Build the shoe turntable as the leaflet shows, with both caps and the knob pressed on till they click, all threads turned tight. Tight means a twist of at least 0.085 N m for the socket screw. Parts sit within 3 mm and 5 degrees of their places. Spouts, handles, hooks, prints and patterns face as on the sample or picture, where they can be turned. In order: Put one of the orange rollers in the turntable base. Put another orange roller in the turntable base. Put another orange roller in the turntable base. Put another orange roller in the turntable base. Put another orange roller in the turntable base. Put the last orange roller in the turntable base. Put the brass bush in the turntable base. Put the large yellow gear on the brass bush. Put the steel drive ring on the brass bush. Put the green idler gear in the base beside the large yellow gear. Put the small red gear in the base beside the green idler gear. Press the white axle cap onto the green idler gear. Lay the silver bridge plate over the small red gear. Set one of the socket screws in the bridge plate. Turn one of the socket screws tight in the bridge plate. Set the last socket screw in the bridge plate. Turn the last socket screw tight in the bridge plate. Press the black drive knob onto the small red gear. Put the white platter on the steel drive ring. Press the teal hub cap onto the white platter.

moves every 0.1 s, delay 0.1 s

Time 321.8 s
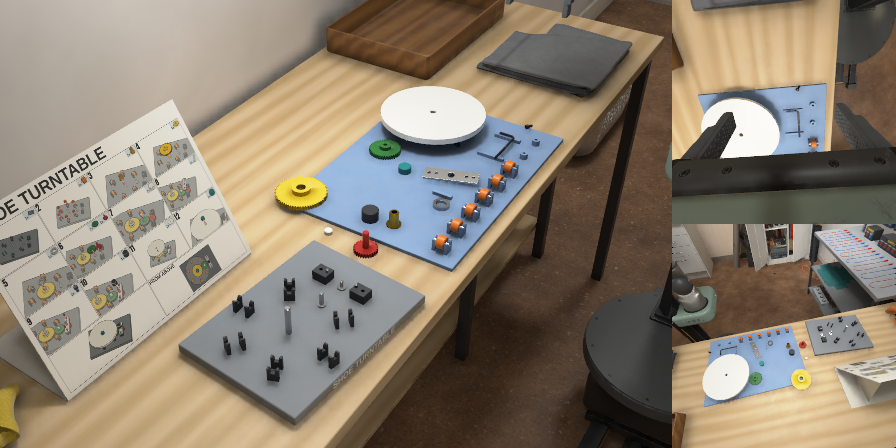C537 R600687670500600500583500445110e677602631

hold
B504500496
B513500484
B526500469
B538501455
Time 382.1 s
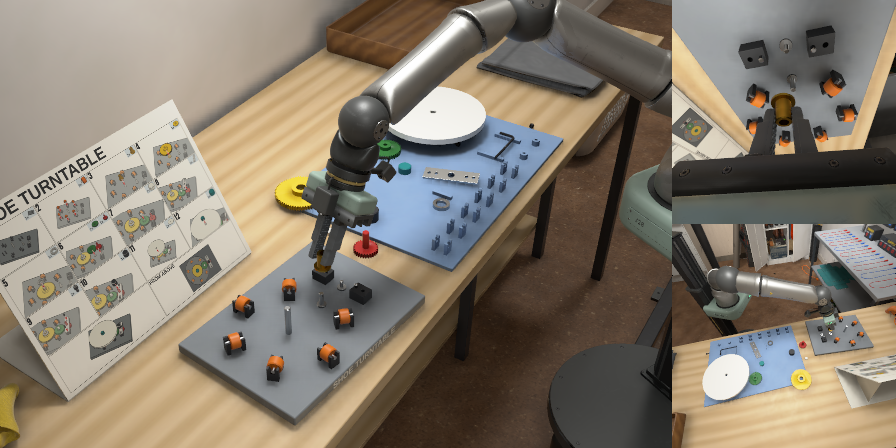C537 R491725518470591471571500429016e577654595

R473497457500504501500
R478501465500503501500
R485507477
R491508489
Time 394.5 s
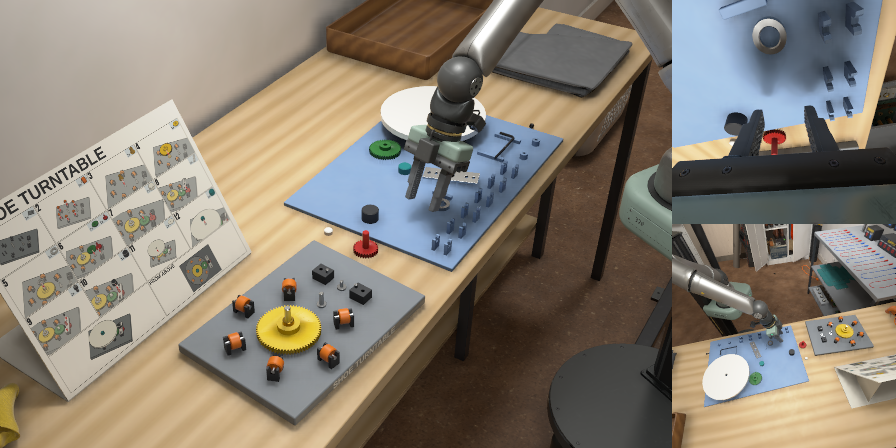C537 R539737575475593475572501430044e615634636

R517512521
R509511511
hold
R500501500
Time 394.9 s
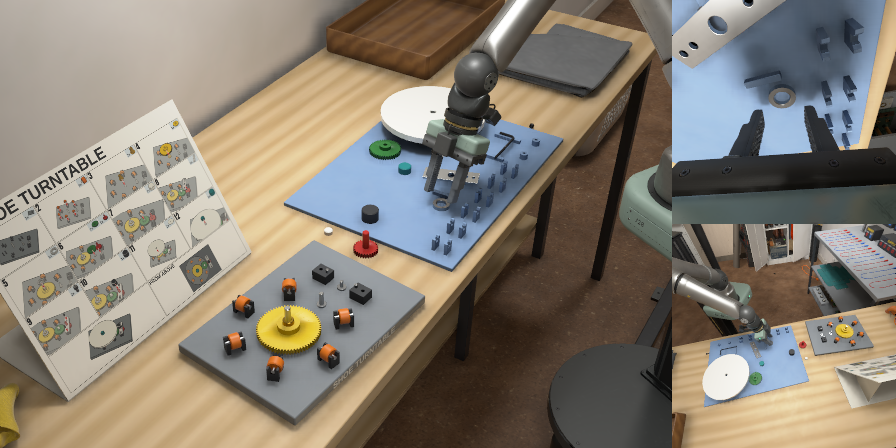C537 R547741585476594475572500431044e622634641

hold
hold
R500506500
R500512500
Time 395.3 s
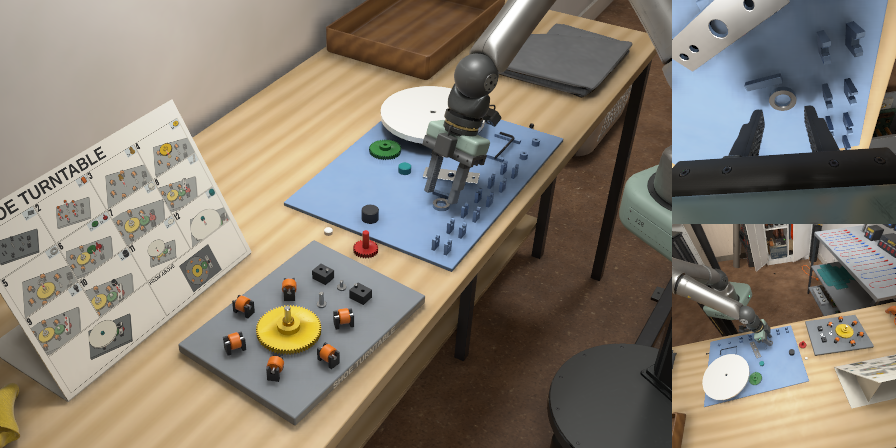C537 R547741585477594475572500431044e622634641

R500513500
R500509500
R500505500
hold
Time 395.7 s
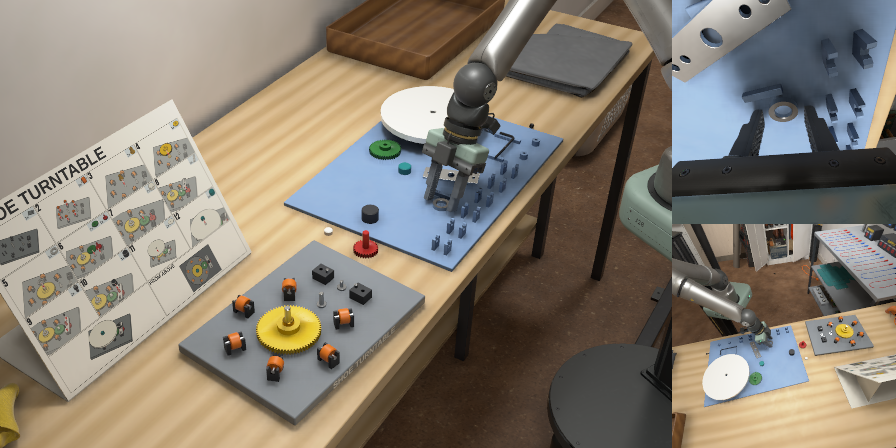C537 R547746585477594475572500431044e619635641

hold
R500500500500500500460
R500500500500500500460
R500500500500500500460
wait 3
R500500500500500500468
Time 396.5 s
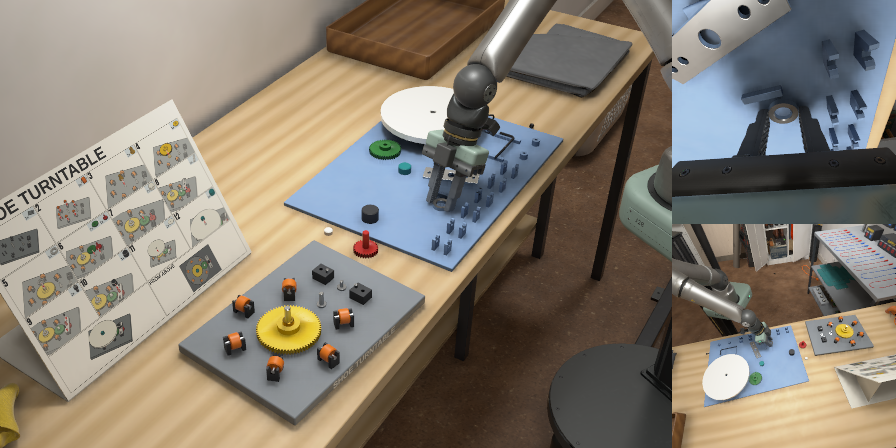C537 R547747585477594475572500431030e619635641

hold
R499498500
R497490497
R494481492500501500500
R484478480500502500500e492495490
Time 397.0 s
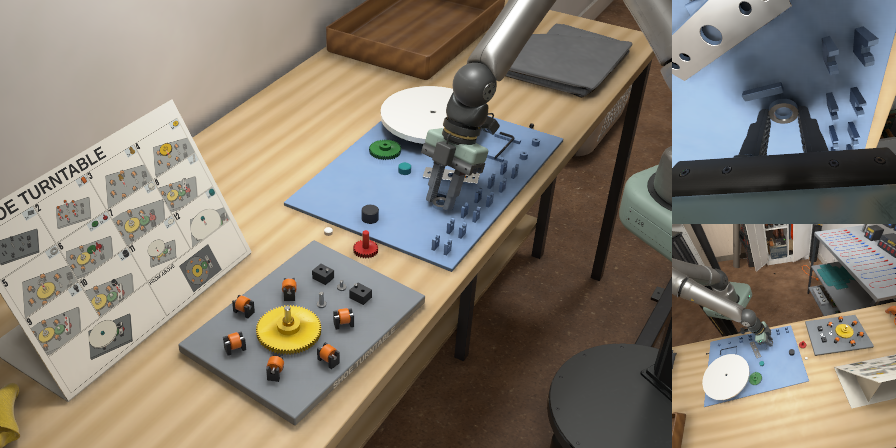C537 R546745585477594475572500431030e619635640

R473481468500502500500e479499483
R468487461500503500500e470501475
R467490459500504500500
R466492459500504500500
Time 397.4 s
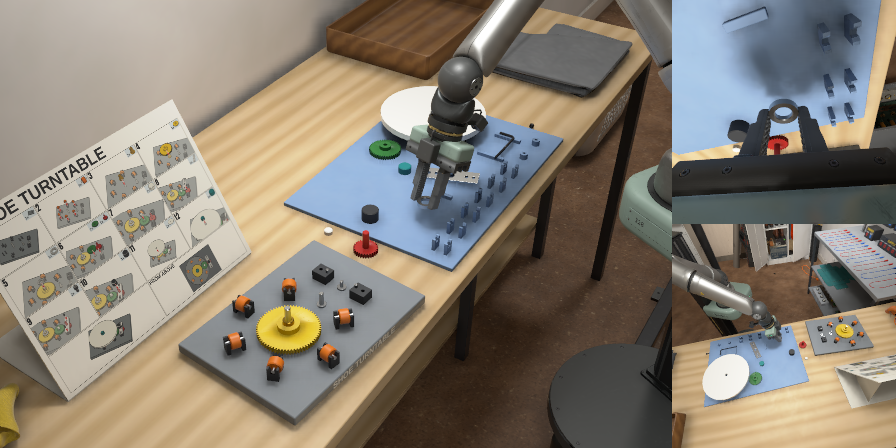C537 R537737572476594476570500428030e612634633

R466494459500503500500
R466494459500504501500e469509470
R466494459500504501500e470511470
R466493459500504501500e471512467
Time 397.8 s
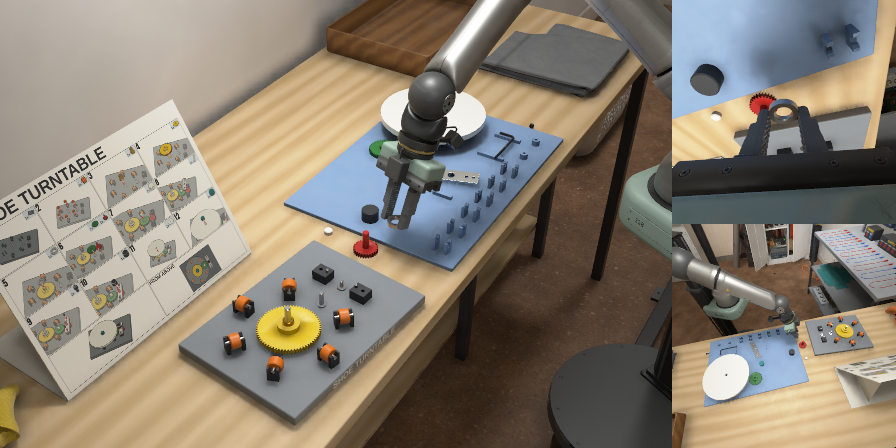C537 R522734554475594478565499424030e598637619

R466493459500504500500e473514466
R466493458500504500500e474517464
R466494459500504501500e476518463
R466494459500504501500e478520461
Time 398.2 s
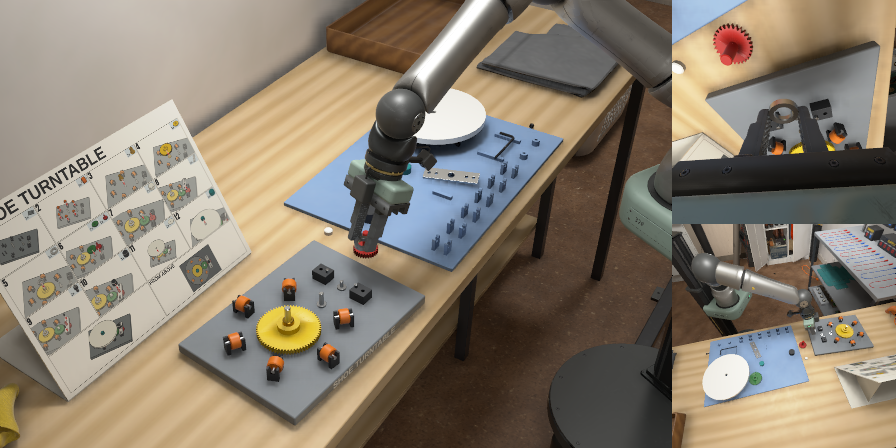C537 R507731535474594479561499421030e586643604

R466493459500504501500e479522458
R466493459500504501500e481525455
R467493459500504501500e483528452
R467495460500503501500
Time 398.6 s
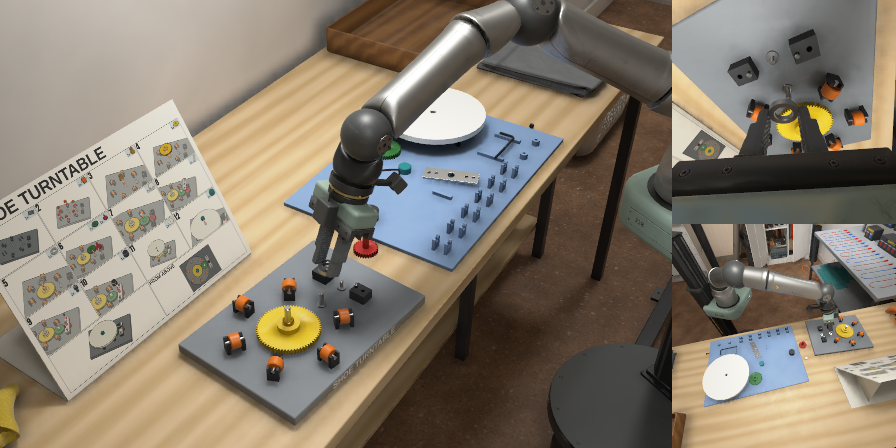C537 R493728517472594481556500417030e576654585

R469499464500502501500
R478505473
R487509484500501501500
R493506494
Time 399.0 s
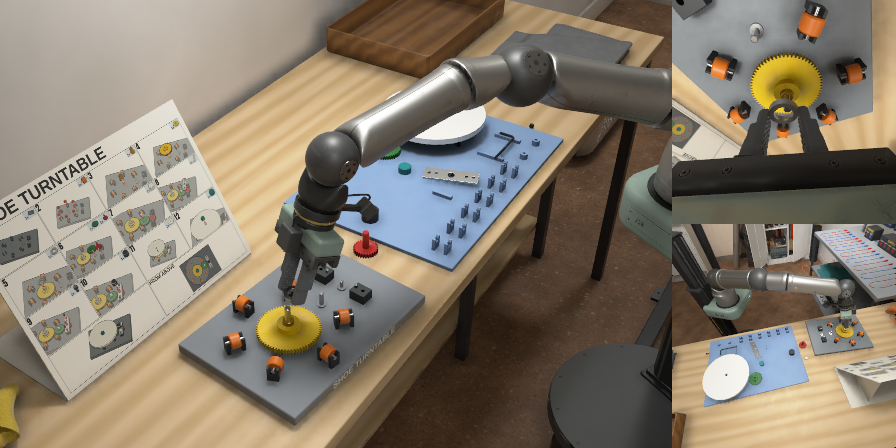C537 R481728501472594482553500415030e572668563

hold
hold
hold
hold
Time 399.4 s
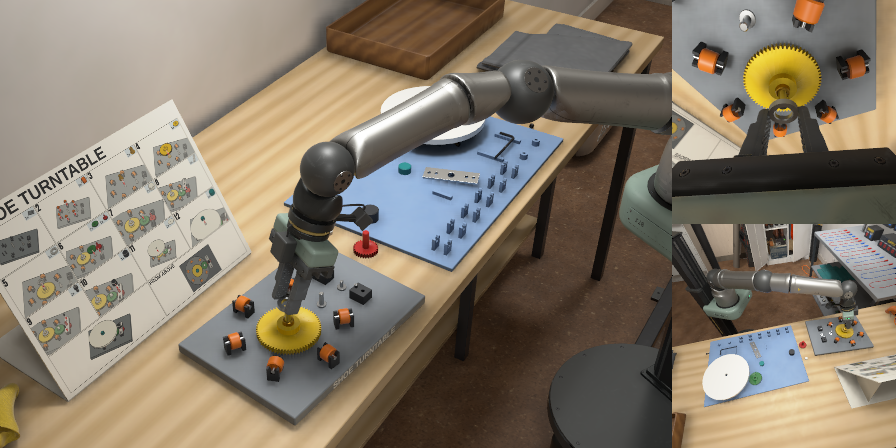C537 R479730499471594482552500415030e572672559

hold
R500506500
R500512500500500499500
R500516500
R500517500
